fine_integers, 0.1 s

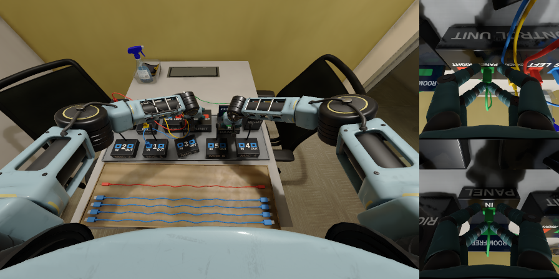R 605 -106 81, 39 0 -92, -1 100 -1, 26, tips 19 -21 131, 19 21 131, -19 9 128, -19 -9 129. L 639 73 109, 51 -2 -86, 2 100 -1, 26, tips 19 21 131, 19 -21 131, -19 -13 130, -19 5 128. Base. Head 0 57. Camera 121 0 684, 54 0 -84, 0 -100 0
60522,-10609,8137,-220,27398,-79,2579,1858,-2130,13132,1857,2069,13109,-1857,863,12848,-1857,-933,12867,63937,7298,10936,201,26020,-230,2621,1857,2104,13116,1857,-2137,13144,-1857,-1263,12972,-1857,501,12840,0,0,0,-16,10000

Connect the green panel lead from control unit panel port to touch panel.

60506,-10678,8214,-223,27520,-83,2588,1858,-2063,13125,1857,2068,13170,-1857,-631,12121,-1857,503,12247,64012,7288,11102,221,26124,-183,2590,1857,2108,13113,1857,-2140,13138,-1857,543,12245,-1857,-1642,11510,4,2,-1,-13,9998
